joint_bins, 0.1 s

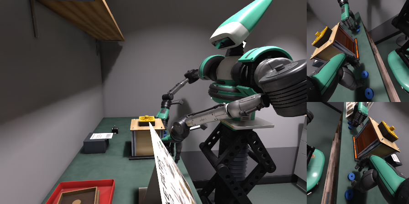R joints 38 82 -68 126 80 -35 -24, 326 -210 55, -2 -1 -100, 48 88 -2, 37, tips 15 21 124, 24 73 125, 6 73 125, -10 41 66, -22 39 60. L joints 89 65 -121 122 87 -28 -26, 334 129 55, 0 0 -100, -25 97 0, 37, tips 15 -21 124, 24 -73 125, 6 -73 125, -10 -40 66, -21 -39 60. Torso joints 366. Base. Camera 479 788 450, -8 -98 -21, -100 8 0

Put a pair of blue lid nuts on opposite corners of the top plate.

127 126 127 126 127 129 128 98 128 128 128 128 128 128 128 128 128 128 128 128 128 128 128 127 127 128 127 126 129 129 100 128 128 128 128 128 128 128 128 128 128 128 128 128 128 128 128 128 128 128
